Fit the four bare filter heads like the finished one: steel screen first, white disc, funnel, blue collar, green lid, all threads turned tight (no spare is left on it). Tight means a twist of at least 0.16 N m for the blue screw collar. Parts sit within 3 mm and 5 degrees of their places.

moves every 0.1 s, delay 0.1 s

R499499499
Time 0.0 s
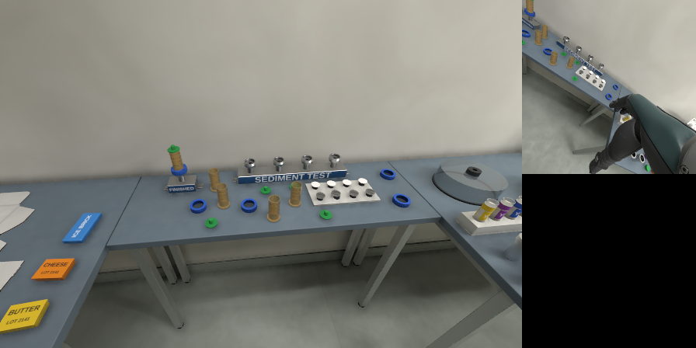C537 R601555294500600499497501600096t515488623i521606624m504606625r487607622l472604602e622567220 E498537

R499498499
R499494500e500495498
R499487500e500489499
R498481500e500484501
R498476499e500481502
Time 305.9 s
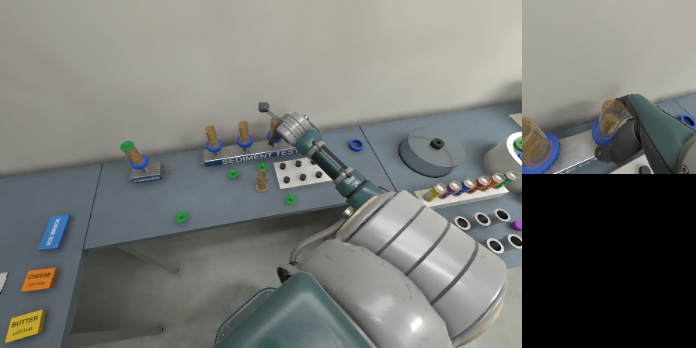C558 R512654388461591512530500595058t514509625i525582626m507582626r490540559l478541553e578611294 E462558

R498498501500464501500r500500503l500500503
R499498501500466501500r500500502l500500503
R500497503501468501500r500500502
R501497503501473501500r500500502l500500502
R500497502501482501500r500500502l500500502
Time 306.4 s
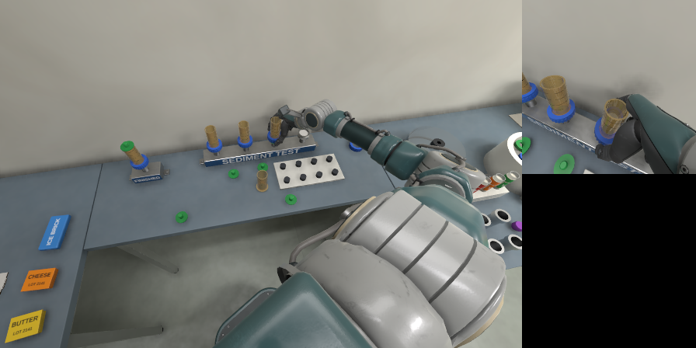C558 R512654388461591486468501595056t515511625i524582626m507582626r490540564l479539558e585592306 E462558

R499498499501489501500
R499499498
hold
hold
Rt500504500i500496500m500495500
R499499499500501500500t500505500
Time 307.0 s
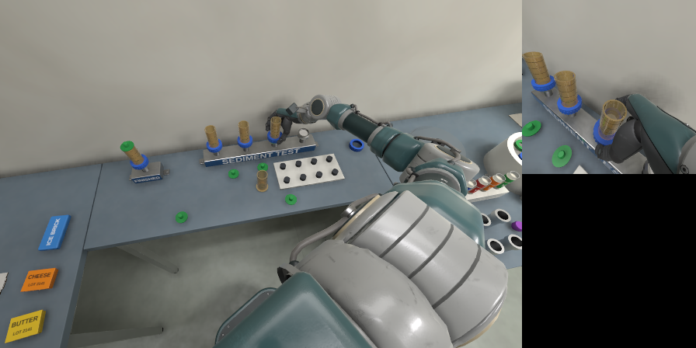C558 R512654388462591481456500590056t515511625i524582626m507582626r490540566l478539560e584593307 E462558

Ri500495500m500494500
R500499499500502499500t500499500i500495500m500494500
R501499498500511499500i500494500m500499500
R501499497500520500500i500494500e509497492
R501499495500526500500t501502500i500499500m499497499e504514483
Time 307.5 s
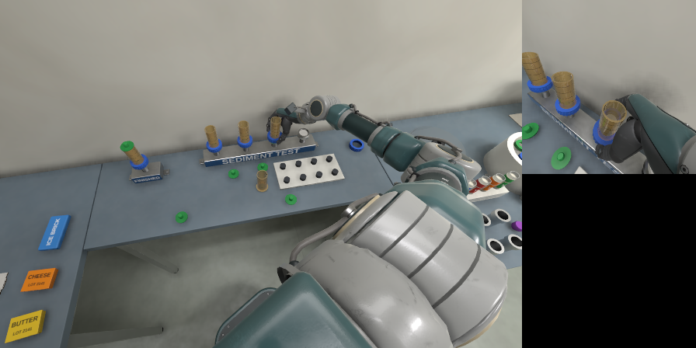C558 R512654388461591485466500594050t514511625i524575626m507576626r490540566l479539560e586592305 E462558

R501499495499529500500t501508499i499496499m499494498r500501499l500500499e495530477
R502499496499530500500t501515498i499493498m499490497r500500497l501500497e488537475
R502500496500532500500t501517498i499490498m500488497e479540476
R502500496500540500500r500500497l501501497e466547476
R502499495500548500500r500500497l501500498e451550480
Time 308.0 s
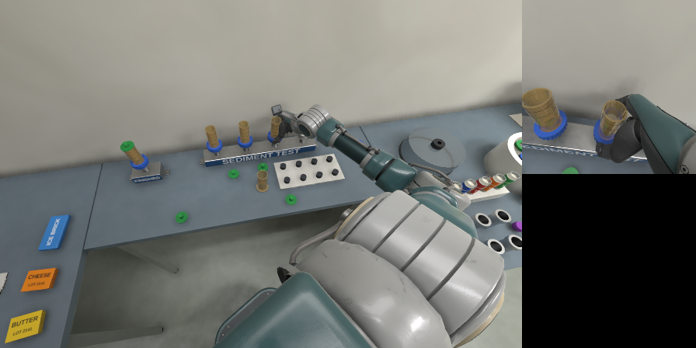C558 R512654388458591508518500598046t516514624i524574625m506576626r490540563l479539557e578611293 E462558

R501499495499554500500r500500497l500500498e436546489
R499499495499558499500r500500497l500500498e425536500
R498499496499560499500e419524511
R498499496499559500500t498518497m499491497r500501497l500501498e420511520
R497499497499551500500
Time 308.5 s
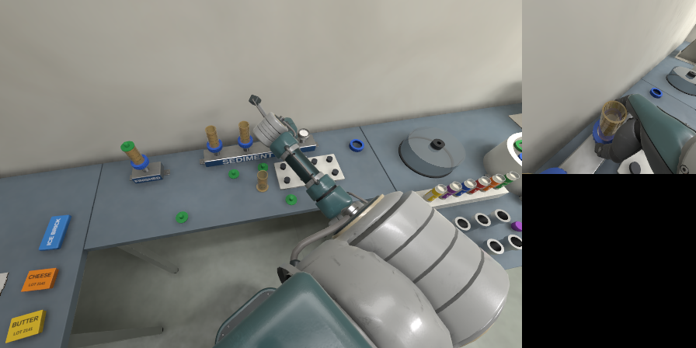C558 R513654388484591539593500537046t516512625i524573625m507574625r491540559l479540554e541628294 E462558

R497499498499540499500
R498499498499526499500i499494499r499501499l500501498
R499499498500515500500
R499499498500507500500
Rm500491498r500502499
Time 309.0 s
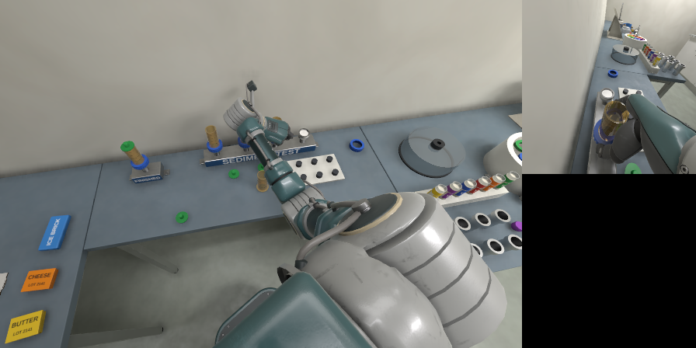C558 R513654388507591542599500484046t514513624i524573625m506575625r490541557l478541551e524625300 E462558

hold
hold
R500499498500499500500t500510499i499496499m500494499
R500499498500497500500t500502500i500499500m500499500r500499500
R501499499500488500500t500499500i500501500m500501500
